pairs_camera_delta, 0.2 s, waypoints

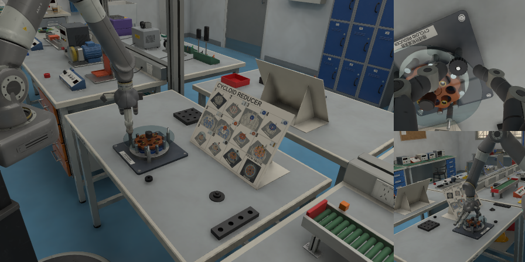R -288 -20 1305, -1 88 48, -21 -47 86, 38, tips 0 -30 175, 30 124 158, 0 31 178, -30 120 161. Base. Camera 722, 2 -87 -48

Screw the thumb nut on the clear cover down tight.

position x=-1 y=+0 z=-1 rotation rx=+0.2 ry=-0.2 rz=+0.0 grip=+8 thumb thumb_x=+0 thumb_y=-8 thumb_z=+2 index index_x=+0 index_y=+1 index_z=-1 middle middle_x=+0 middle_y=-2 middle_z=+0 ring ring_x=+0 ring_y=+3 ring_z=-3 | base forward=+0 left=+0 turn_left=+0.0
